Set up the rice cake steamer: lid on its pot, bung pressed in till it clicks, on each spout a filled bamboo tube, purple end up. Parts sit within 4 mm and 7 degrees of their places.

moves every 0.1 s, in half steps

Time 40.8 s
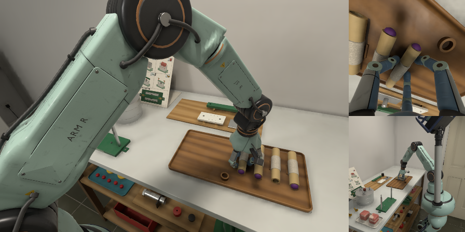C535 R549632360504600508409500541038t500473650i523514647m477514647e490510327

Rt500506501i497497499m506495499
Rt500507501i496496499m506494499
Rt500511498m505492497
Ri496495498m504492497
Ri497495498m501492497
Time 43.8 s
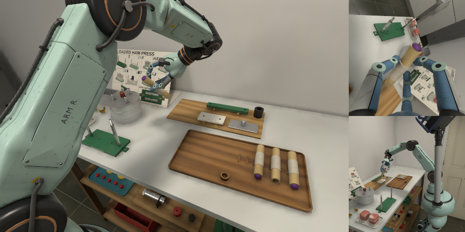C535 R472575415420557517494463593033t500474653i519513646m479512646e472505341

R418494559493524531500
R420490557494522529500
R421488556494522529500
R419488560493524531500
R419486560493524531500
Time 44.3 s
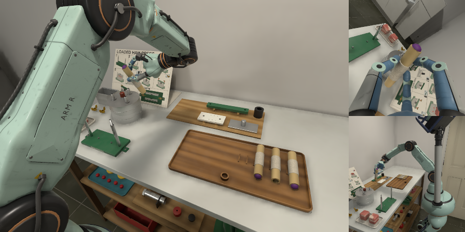C535 R449571432412536531522472594033t500474653i519513646m479512646e466506346

R418484559493524531500
R420484557493524528500
R420488557493524528500
R415492558494524529500
R420500554495520527500
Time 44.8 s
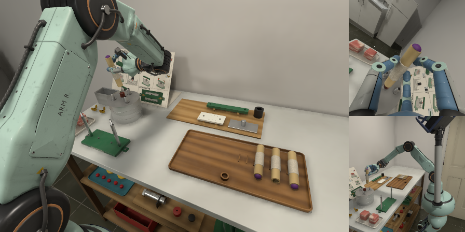C535 R426567448414515548546488588033t500474653i519513646m479512646e456506351

R431506546493518522500
R449508536496514517500
R465506524498510510500
R481504512497506506500
hold
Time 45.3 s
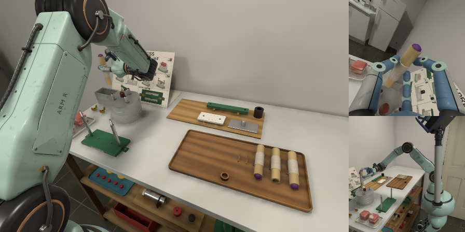C535 R416568455417508555555497583033t500474653i519513646m479512646e451508355

hold
hold
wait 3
R500520497501500499500
R499540493500500497500
R499546493
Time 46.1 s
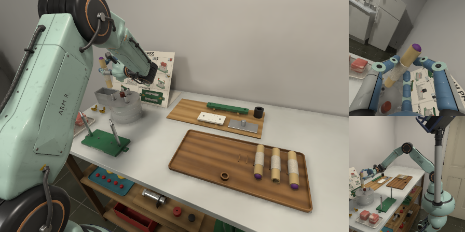C535 R416573454417509555555496583033t500474653i519513646m479512646e451510356

R499540496500500497500
R500534497
R499530499
R500528500
R500528500
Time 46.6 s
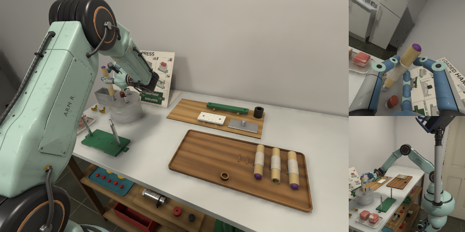C535 R415582453417509555555495583033t500474653i519513646m479512646e452514360

R500532500
R500530500
R501518501
hold
R500502500
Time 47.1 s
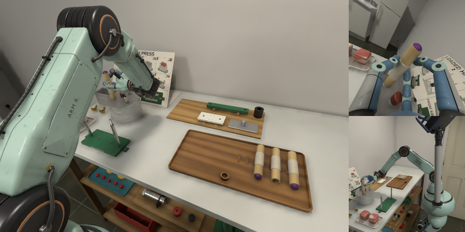C535 R415588453417509555555495583032t500474653i519513646m480512646e453517362

hold
Rt500508498i502500501m499501501
Rt500503499i501500500m499500500
R500500500t500499500i501500500m499500500
Rt500496500i502500500m497500500
Rt500495499i504501500m495501500
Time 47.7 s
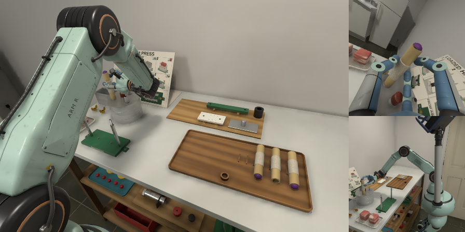C535 R415588453417509555555495583035t500473653i520514646m479513646e452517362

Rt500483495i515507500m484508500
Rt500488495i515507500
Rt500495496i511505500m492505500
Rt500503498i502500500m501500500
R504498499t500506499i496497500m504498500
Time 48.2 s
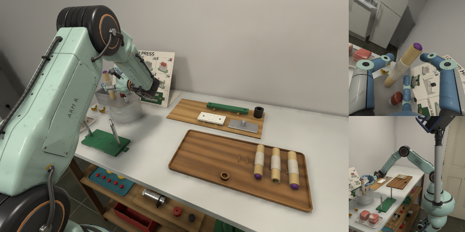C535 R415588453417510555555495583064t500461647i535521647m466520646e452517362

R517496489502496496500
R534492477502492490500t500502499i499499499m500499500
R554488464504488483500t500506499i494497499m506496499
R570488452505484479500t500501500i498499500m502499500
R582492447507480475500t500504499i495497499m505498499
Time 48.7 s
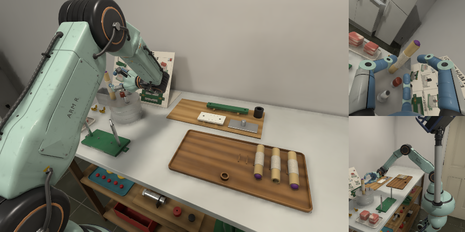C535 R427586445414518548547487587050t500468646i529517646m471516646e458513357

R586498443507478472500t500498501i501500501m499501501
R589502440506478471500
R589502440506476471500
R586504440507476472500t500499500i501501500
R589506440507476469500
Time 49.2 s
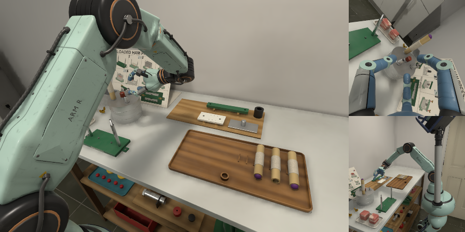C535 R452586429413538532522471593052t500466647i529517647m471517647e468511349

R589504440507476469500
R589502440507476469500
R588502439506476471500
R588502439506476471500
R586502440507476469500
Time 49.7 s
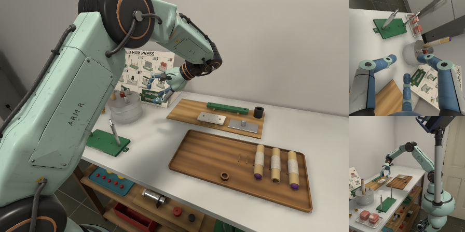C535 R477588412421559518492462592053t500466647i530517647m471517647e475509343

R585502442507476469500
R586500440506478471500
R589500440507478469500
R586504440507476469500
R586508440507476469500
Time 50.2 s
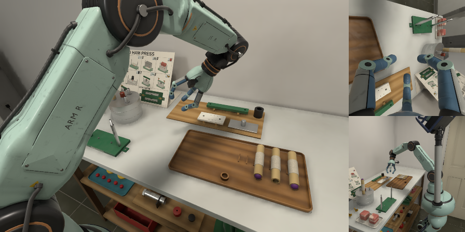C535 R501588395438578508462461584053t500466647i530517647m471517647e479507337

R586512440507478469500
R586516440506478471500
R585522442506476471500
R585528442507476469500
R583534443507478469500
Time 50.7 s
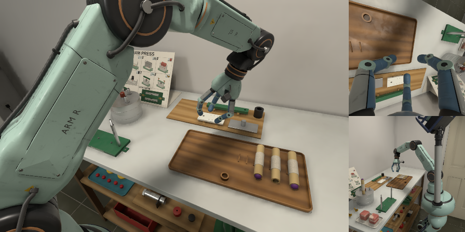C535 R526594378460592503436470570053t500466647i530517647m471517647e483506330

R580538443506480471500
R582542441506480471500
R580544443506478471500
R580546443507478469500
R579546444507480469500
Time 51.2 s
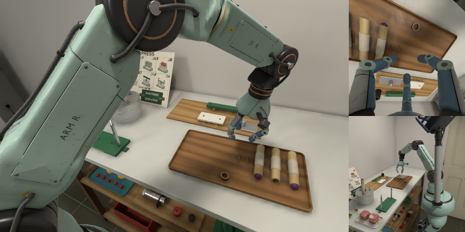C535 R549605363485599504417485554053t500466647i530517647m471517647e488506324

R564550455505482473500
R550556465505482476500
R528550480504486480500
R509538492503492486500
R500522500
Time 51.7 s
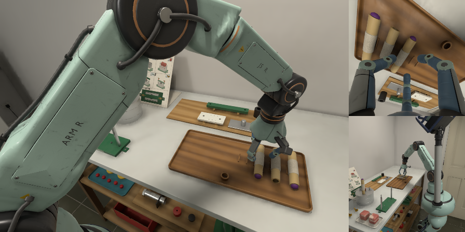C535 R560618355502600508409499541053t500466647i530517647m471517647e491508322

hold
R500502500499500499500
hold
hold
hold
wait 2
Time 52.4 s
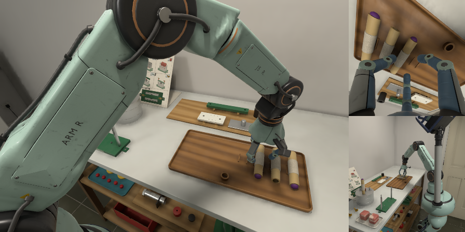C535 R560619355504600508409500541053t500466647i530517647m471517647e491508322

R501520501
R503540503
R503548503
R500548500
R500538500
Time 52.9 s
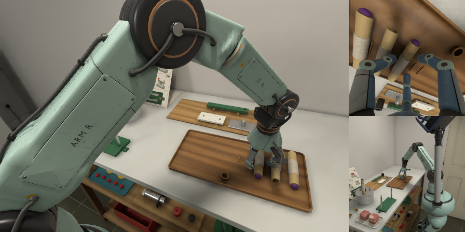C535 R561629355503600508409500541053t500466647i530517647m471517647e495513324

R500528500
R500514500
hold
hold
hold
Rt500505502i495497500m506497500
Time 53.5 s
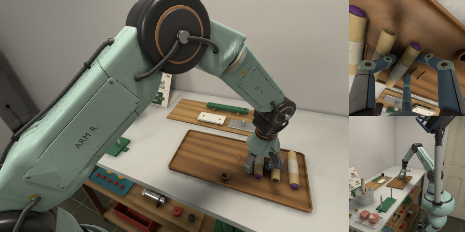C535 R561632355503600508409500541053t500466647i530517647m471517647e496514325

hold
Rt500505502i495497500m506497500
Rt500505502i495497500m504497500
Rt500506501m503498500
Rt500506501
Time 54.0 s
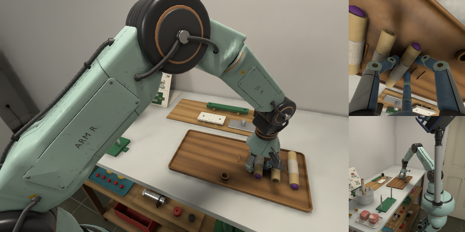C535 R561632355504600508409500541038t500472650i523513647m477514647e496514325

R500502500t500507500i498499500m503497499
Rt500509499i497497499m504496498
R500502500t500510498i496496499m505494498
Ri496495499m505493498
Ri496493499m505491498
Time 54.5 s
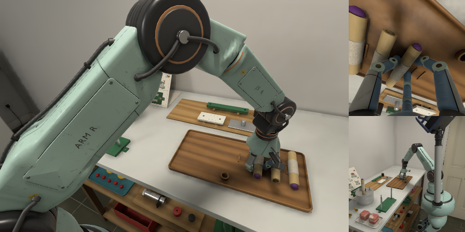C535 R561632355504600508409500541034t500475652i521513647m479514647e496514325

Ri497493498m504490498
R500498500
R500482500498504504500
R500460503498508510500
R492436510496512517500
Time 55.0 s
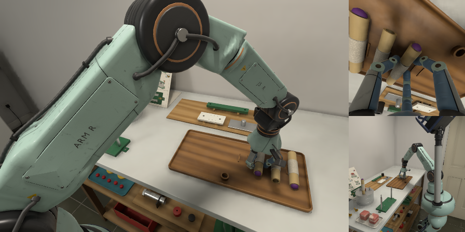C535 R560628356500600507410497543033t500474652i520512647m480511647e495514324

R482422519495514521500
R464420535493516522500
R450424546495518524500
R441426554495518524500
R441428557493516525500
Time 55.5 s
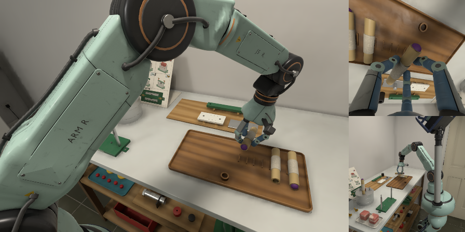C535 R549607365481598503420483558033t500473652i520512646m480511647e491510326

R441430557495516527500
R441432557496516525500
R438432557493518525500
R435436559495518527500
R433442564495518527500
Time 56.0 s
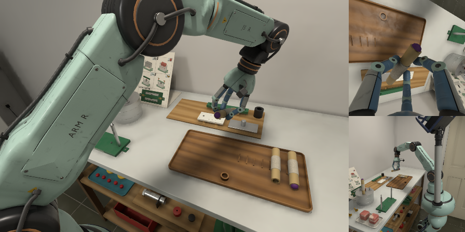C535 R532588380460592502436471571033t500473652i520512646m480511647e487510332

R432452565493520528500
R426460567493520531500
R426470567496520531500
R425478569496522531500
R423486570493522531500
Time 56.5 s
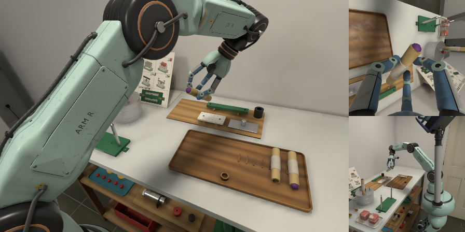C535 R512578399439579507460462584033t500473652i520512646m480511647e485514339

R425494572493522531500
R425498572493524531500
R422498571494524532500
R422498569494522532500
R425496569493522531500
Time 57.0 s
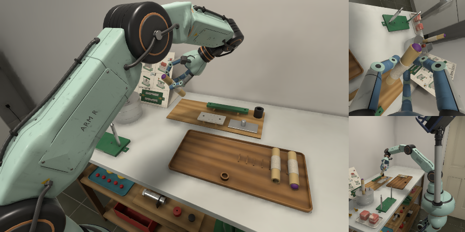C535 R490576418421560516490462592033t500473652i520512646m480511647e481518346

R423494570493524531500
R422490571493524531500
R425488569494524529500
R425488569494524529500
R422484571493524531500
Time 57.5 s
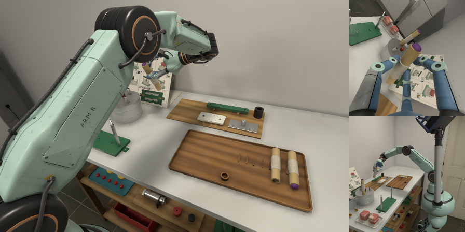C535 R468572437413538530519470593033t500473652i520512646m480511647e475519352

R423484567492522529500
R423486567492524529500
R419488569494524529500
R418492567494524529500
R422500560495522527500
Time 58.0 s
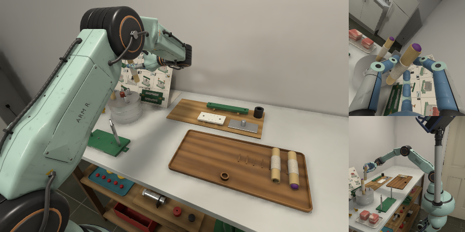C535 R446568456413517546544486589033t500473652i520512646m480511647e465519358

R433506551493518522500
R449508536495514515500
R463506525498510510500
R481504512500506506500
hold
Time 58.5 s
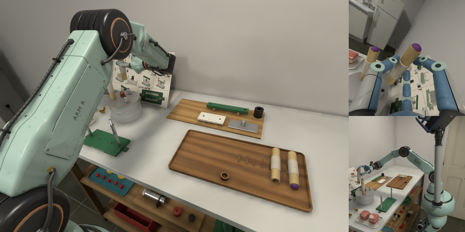C535 R434569465417507555555496584033t500473652i520512646m480511647e459519361

R501500501
hold
hold
hold
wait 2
R500514500496500496500
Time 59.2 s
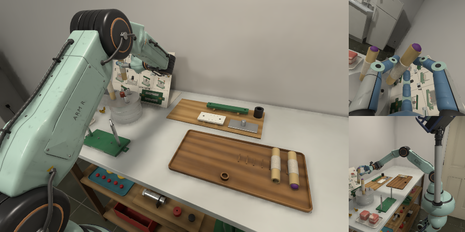C535 R434569466417507555555496583033t500473652i520512646m480511647e459519361

R500530497492500494500
R500536497490500492500
R501538499492500491500
R500530500495500494500
R500524500497500497500
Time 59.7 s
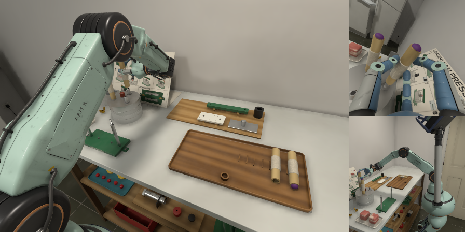C535 R434579465418517554555498584033t500473652i520512646m480511647e459521362

R500522500499500499500
R500522500
R500524500
R500526500
R501528501
